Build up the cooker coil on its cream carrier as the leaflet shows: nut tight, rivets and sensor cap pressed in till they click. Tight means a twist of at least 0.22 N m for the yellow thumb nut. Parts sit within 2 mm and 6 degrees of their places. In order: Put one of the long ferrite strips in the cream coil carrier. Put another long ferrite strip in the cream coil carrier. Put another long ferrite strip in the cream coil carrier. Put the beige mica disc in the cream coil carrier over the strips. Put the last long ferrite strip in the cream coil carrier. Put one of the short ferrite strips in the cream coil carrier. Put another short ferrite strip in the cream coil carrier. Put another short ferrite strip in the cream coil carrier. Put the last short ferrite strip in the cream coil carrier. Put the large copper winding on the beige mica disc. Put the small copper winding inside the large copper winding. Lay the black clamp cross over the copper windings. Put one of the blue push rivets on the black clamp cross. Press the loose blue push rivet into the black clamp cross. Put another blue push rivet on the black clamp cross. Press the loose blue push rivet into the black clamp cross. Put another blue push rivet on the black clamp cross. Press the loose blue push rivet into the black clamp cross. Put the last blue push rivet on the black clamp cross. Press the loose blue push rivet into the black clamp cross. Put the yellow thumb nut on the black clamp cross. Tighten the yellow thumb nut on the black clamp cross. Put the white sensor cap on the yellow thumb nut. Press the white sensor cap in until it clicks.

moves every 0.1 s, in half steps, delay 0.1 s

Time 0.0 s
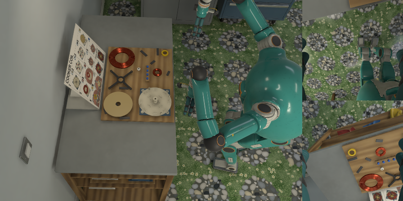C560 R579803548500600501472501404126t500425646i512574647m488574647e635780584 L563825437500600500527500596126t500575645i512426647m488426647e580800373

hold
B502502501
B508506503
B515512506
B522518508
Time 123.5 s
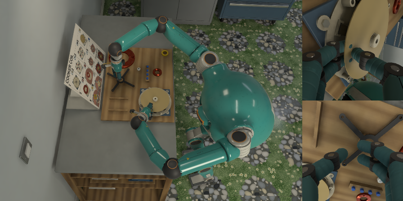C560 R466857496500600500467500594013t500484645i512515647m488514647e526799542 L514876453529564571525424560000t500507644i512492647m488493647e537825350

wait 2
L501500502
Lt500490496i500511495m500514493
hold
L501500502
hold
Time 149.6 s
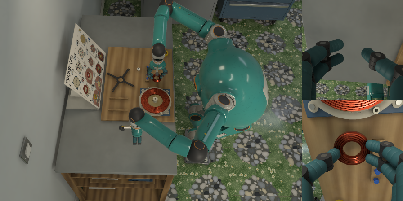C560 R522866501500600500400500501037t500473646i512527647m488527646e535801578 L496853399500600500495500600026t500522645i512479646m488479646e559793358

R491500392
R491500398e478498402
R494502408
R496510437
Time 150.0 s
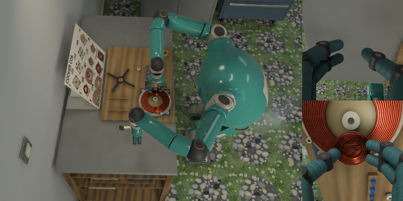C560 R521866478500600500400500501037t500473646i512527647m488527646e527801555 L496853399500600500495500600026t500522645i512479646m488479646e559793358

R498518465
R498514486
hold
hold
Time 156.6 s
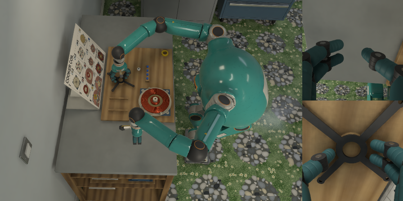C560 R469878507500600500404500473051t500465645i512533646m488533646e526814556 L496853399500600500495500600026t500522645i512479646m488479646e559793358

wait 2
Rt500505500i500495500m500495500
hold
Rt500505500i500495500
Rt500505500i500495500m500495500
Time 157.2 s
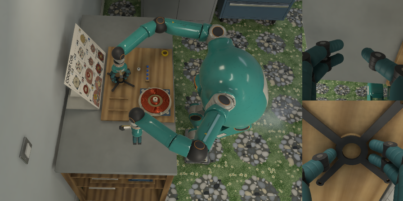C560 R469878507500600500404500473045t500468645i512530647m488530646e526815556 L496853399500600500495500600026t500522645i512479646m488479646e559793358

Rt500505500i500495500
Rt500501500i500499500m500500501
Rt500504499i500497499m500498499
Rt500505498i500497499m500496499
Rt500507499i500495499m500495499
hold
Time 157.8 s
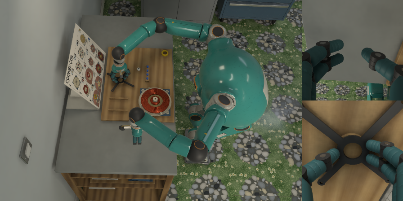C560 R469878507500600500404500473038t500472645i512527646m488527646e526815556 L496853399500600500495500600026t500522645i512479646m488479646e559793358

hold
Rt500504499i500496499m500496499
Rt500504499i500495499m500496499
Rt500504499i500495499m500495499
R500504500t500504499i500495499m500495499
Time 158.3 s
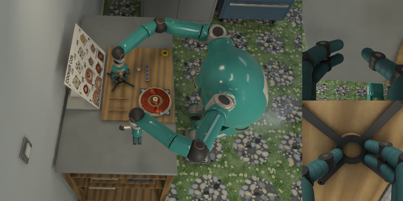C560 R469878507500600500404500473031t500477644i512525646m488525646e526814556 L497853399500600500495500600026t500522645i512479646m488479646e559793358

Rt500505499i500494499
R500502500t500506498m500494499
R500498500t500507498i500493499
R500496500
R500490500m500494498
R500484500
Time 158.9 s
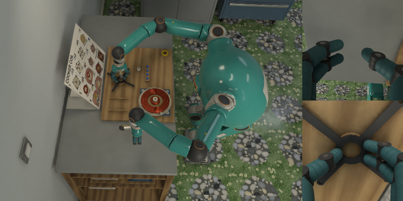C560 R469877507500600500404500473030t500477645i512524647m488524646e526814556 L496853399500600500495500600026t500522645i512479646m488479646e559793358

R510472491501492502500
R529456479500476500500
R555454461500466500500
R581466443500462500500e505474509
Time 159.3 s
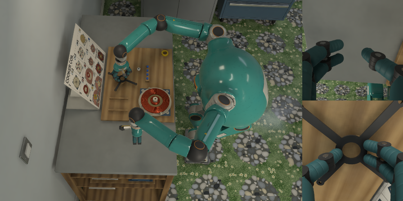C560 R473870504500600500408500462030t500476645i512524647m488524646e526811557 L496853399500600500495500600026t500522645i512479646m488479646e559793358

R599484432499462498500e502482499
R602492428499462498500e499490488
R601496427499460498500e498492480
R603500426499460498500e497490468
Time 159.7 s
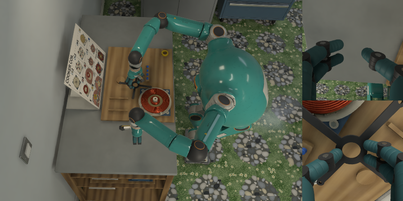C560 R494866488499600500423500436030t500476645i512523647m488524646e527807557 L497853399500600500495500600026t500522645i512479646m488479646e559793358

R600500429499462498500
R595502435499462498500
R576506446499460498500
R548516465499462498500
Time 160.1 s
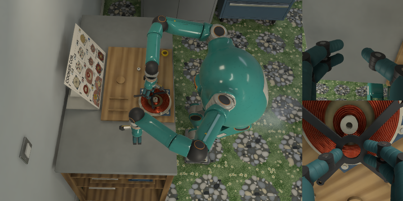C560 R517867472500600500449500414030t500476645i512523647m488524646e525806546 L497853399500600500495500600026t500522645i512479646m488479646e559792358

R526518482499470498500
hold
R502502499
R500500500498500501500
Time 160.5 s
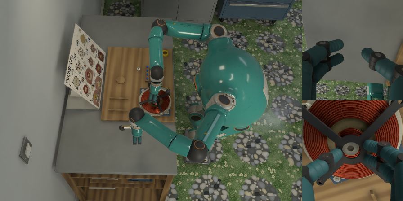C560 R520869469500600500461500408030t500476645i512523647m488524646e525808544 L496853399500600500495500600026t500522645i512479646m488479646e559792358

hold
hold
hold
R501502502500502500500
R501506504
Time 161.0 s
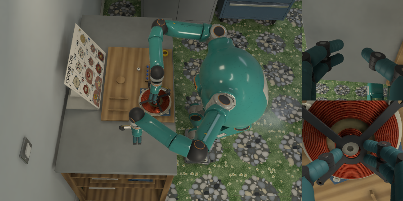C560 R521870469500600499460500408030t500476645i512523647m488524646e525808545 L496853399500600500495500600026t500522645i512479646m488479646e559792358

R501510502
R500510500
R500510500
R502512499
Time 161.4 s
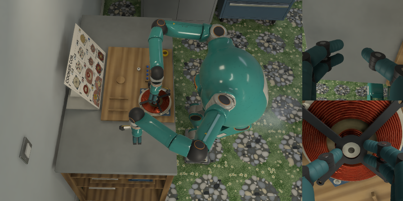C560 R521871470500600499460500408030t500476645i512523647m488524646e525809545 L496853399500600500495500600026t500522645i512479646m488479646e559792358

R502512499
R500510500
R500508500
hold
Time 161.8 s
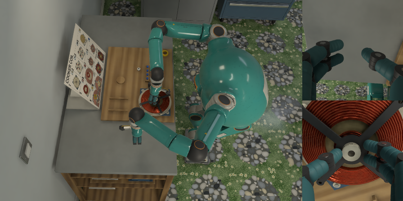C560 R521874470500600499460500408030t500476645i512523647m488524646e525810545 L496853399500600500495500600026t500522645i512479646m488479646e559792358

hold
Ri500494498
Rt500504498i500497498m500497499
Rt500498500i500502499m500502500
Rt500494501i500505500m500505501
Rt500493501i500506501m500506501
Rt500493501i500504501m500504501
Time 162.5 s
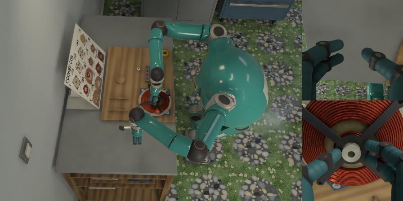C560 R521874470500600500460500408035t500474645i512526646m488526646e525810545 L496853399500600500495500600026t500522645i512479646m488479646e559792358

Rt500494501m500502500
hold
Rt500499500
Rt500501500
R500498500t500502500
R500494500
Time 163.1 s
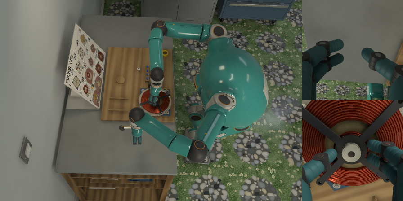C560 R521874470500600500460500408044t500468646i512529647m488529647e525810545 L496853399500600500495500600026t500522645i512479646m488479646e559792358

R500488500
R500480500
R498474501
R498482501
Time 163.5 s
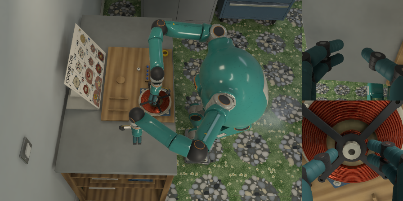C560 R521872470500600500460500408042t500470646i512529647m488529647e525809545 L496853399500600500495500600026t500522645i512479646m488479646e559792358

R500494500
Re501490496
hold
hold
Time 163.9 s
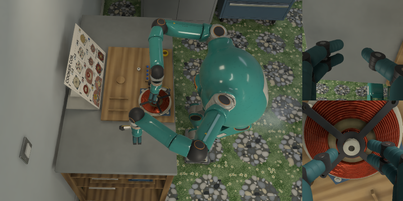C560 R521869470500600500460500408042t500470646i512529647m488529647e525807545 L496853399500600500495500600026t500522645i512479646m488479646e559792358

R500488500t500505500i500496500m500496500
R497478505500504500500t500512500i500488500m500488500
R491484528500526500500t500513500i500488500m500488500
R485496554502550499500t500505500i500496500m500495500
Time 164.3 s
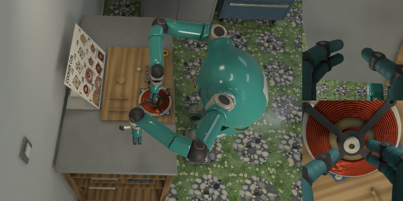C560 R520867470500600500459500409034t500474646i512525647m488526647e525805545 L496853399500600500495500600026t500522645i512479646m488479646e559793358

R479502579502560499500t500509497i500493498m500493498
R475502593500560500500t500503500i500496500m500497500
R474504597500560500500t500508497i500493498m500494498
R474506597501560498500t500515494i500488496m500488496e528496588
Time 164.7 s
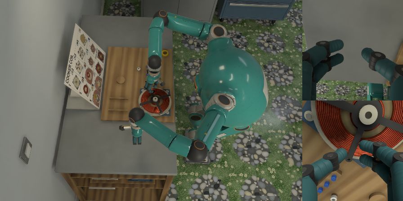C560 R516866486500600499426499433015t500485644i512516646m488517646e528805561 L496853399500600500495500600026t500522645i512479646m488479646e559793358

R476510588501560498500t500502500i500499500m500499500e530492573
R478516575502562499500t500505499i500496499m500496499
R485526550502560499500t500490504i500506503m500505503
R495536524502556499500m500504502
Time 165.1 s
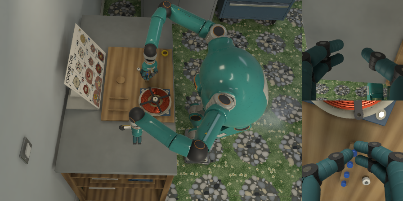C560 R511868506500600499403499475002t500491643i512510645m488511645e534804577 L496852399500600500495500600026t500522645i512479646m488479646e559792358

R498520507500534500500
R500506500500512500500
hold
hold
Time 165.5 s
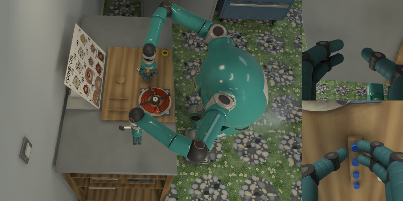C560 R510873509500600500400500502013t500484645i512514647m488515646e535806580 L496853399500600500495500600026t500522645i512479646m488479646e559792358

R498504501500498500500
R498510501
R498518501
R500520500
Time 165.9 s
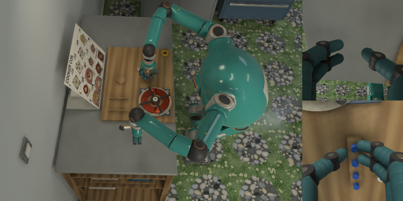C560 R510874509500600500400500501014t500484645i512515647m488515647e535807580 L496853399500600500495500600026t500522645i512479646m488479646e559792358

R500512500
hold
hold
Rt500503500i500496500m500496500
Rt500504500i500495500m500495500
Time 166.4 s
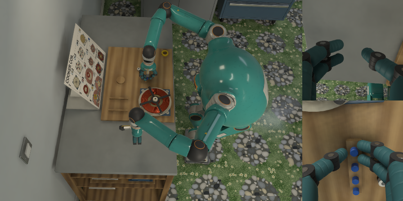C560 R510877509500600500400500501014t500484645i512515647m488515647e534808579 L496853399500600500495500600026t500522645i512479646m488479646e559792358

Rt500504500i500495500m500495500
Rt500504500i500494500m500495500
Rt500504500i500495500m500495500
Rt500499500i500494500m500495500
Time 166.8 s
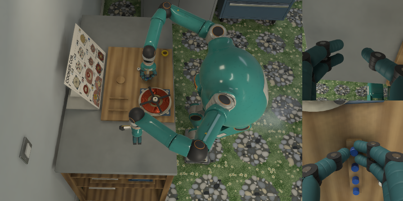C560 R510877509500600500400500501004t500488645i512509647m488510647e534808579 L496853399500600500495500600026t500522645i512479646m488479646e559792358

Rt500502499i500498499m500498499
Rt500506498i500496498m500497498
Rt500509497m500497498
Rt500508497
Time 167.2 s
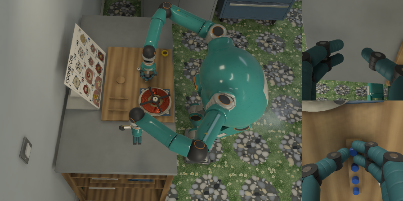C560 R510877509500600500400500501002t500488646i512507647m488508647e534808579 L496853399500600500495500600026t500522645i512479646m488479646e559792358

Ri500495498m500495498
R500502500
hold
hold
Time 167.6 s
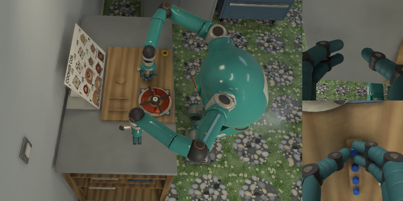C560 R510877509500600500400500501001t500489645i512507647m488508647e534808579 L496853399500600500495500600026t500522645i512479646m488479646e559792358

R500494500
R500486500
R498482501
R499478496
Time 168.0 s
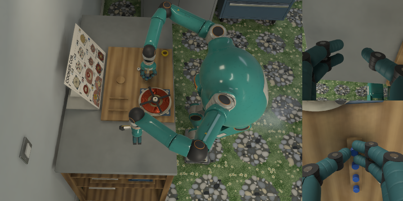C560 R510875509500600500400500501001t500489645i512507647m488508647e535807580 L496853399500600500495500600026t500522645i512479646m488479646e559792358

R495470474
R489462447
R484472417e471480421
R479484394
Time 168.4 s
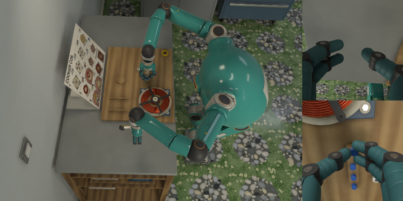C560 R508868501500600500400500501001t500489645i512507647m488508647e533805575 L496853399500600500495500600026t500522645i512479646m488479646e559792358

R476494384
R478498383
R480500387
R481502399
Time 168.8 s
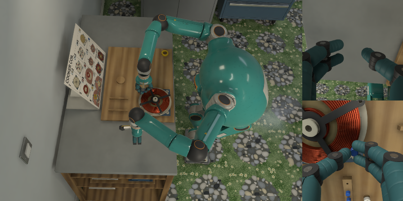C560 R503867476501600500400501501001t500489645i512507647m488508647e526805550 L496853399500600500495500600026t500522645i512479646m488479646e559792358

R485510427
R492516459e502504458
R495514483
hold
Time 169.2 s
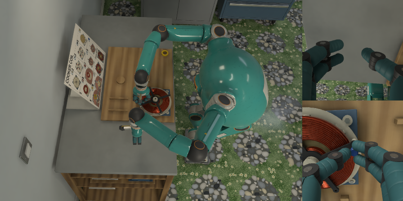C560 R501869462500600500400500501001t500489645i512507647m488508647e526807533 L496853399500600500495500600026t500522645i512479646m488479646e559792358

hold
hold
R500500500502500499500
R500502500511500495500
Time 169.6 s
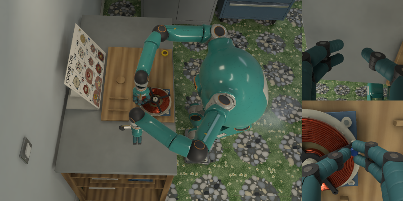C560 R501870462500600500400500501001t500489645i512507647m488508647e526807532 L496853399500600500495500600026t500522645i512479646m488479646e559793358

R502504499520500490500
R501508498515500494500
R500510500
R501508502
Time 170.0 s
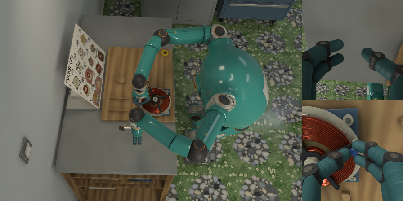C560 R501871462505599510400505501001t500489645i512507647m488508647e527808525 L496853399500600500495500600026t500522645i512479646m488479646e559793358

R500500500
hold
hold
hold
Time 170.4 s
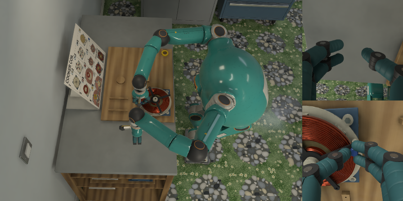C560 R501871462505599510400505501001t500489645i512507647m488508646e527808525 L496853399500600500495500600026t500522645i512479646m488479646e559793358

hold
hold
hold
R498500501
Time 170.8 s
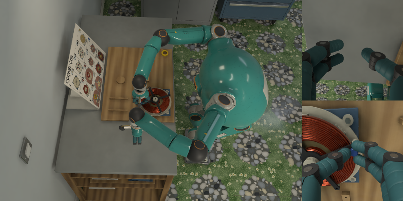C560 R501871462505599510400505501001t500489645i512507647m488508646e527808525 L496853399500600500495500600026t500522645i512479646m488479646e559793358

R498498501
hold
R500500500
R501504502
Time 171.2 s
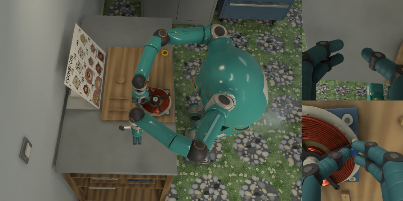C560 R501871462505599510400505501001t500489645i512507647m488508646e527808525 L496853399500600500495500600026t500522645i512479646m488479646e559793358

R501508502
R500500500
hold
hold
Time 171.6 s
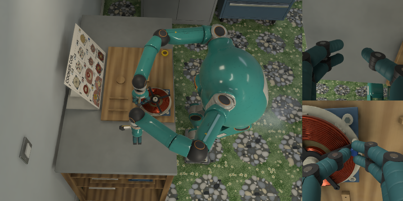C560 R501871462505599510400505502001t500489645i512507647m488508646e527808525 L497853399500600500495500600026t500522645i512479646m488479646e559793358

hold
hold
hold
hold
R500500500
